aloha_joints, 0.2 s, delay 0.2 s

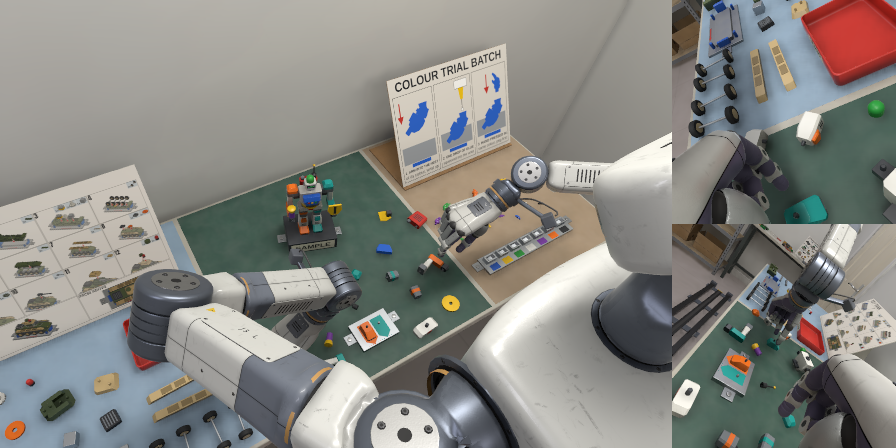R joints 34 71 -61 114 116 -44 -72, 386 -198 152, 2 26 -97, 8 96 26, 23, tips 15 20 124, 15 73 126, 7 43 74, -10 40 66, -21 39 60. L joints 75 27 -122 106 60 -88 -165, 420 180 39, 20 -12 -97, 16 -97 15, 26, tips 15 -18 125, 15 -76 125, 6 -44 74, -10 -40 66, -22 -39 59. Torso joints 805. Base. Camera 40 340 960, 51 -34 -79, -50 -87 5
[1.312, 0.478, -2.123, 1.852, 1.039, -1.541, -2.881, 0.27, 0.015, -0.018, 0.125, 0.015, -0.076, 0.125, 0.006, -0.044, 0.074, -0.010, -0.040, 0.066, -0.022, -0.039, 0.059, 0.601, 1.244, -1.067, 1.992, 2.024, -0.774, -1.254, 0.24, 0.015, 0.020, 0.124, 0.015, 0.073, 0.126, 0.007, 0.043, 0.074, -0.010, 0.040, 0.066, -0.021, 0.039, 0.060, 0.805, 0.000, 0.000, 0.000]

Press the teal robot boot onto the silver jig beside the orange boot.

[1.272, 0.457, -2.138, 1.801, 1.008, -1.508, -2.886, 0.15, 0.015, -0.027, 0.125, 0.015, -0.068, 0.125, 0.006, -0.044, 0.074, -0.010, -0.040, 0.066, -0.021, -0.039, 0.059, 0.601, 1.244, -1.067, 1.991, 2.023, -0.774, -1.254, 0.24, 0.015, 0.019, 0.124, 0.015, 0.073, 0.125, 0.007, 0.044, 0.073, -0.010, 0.040, 0.066, -0.021, 0.039, 0.060, 0.805, 0.000, 0.000, 0.000]
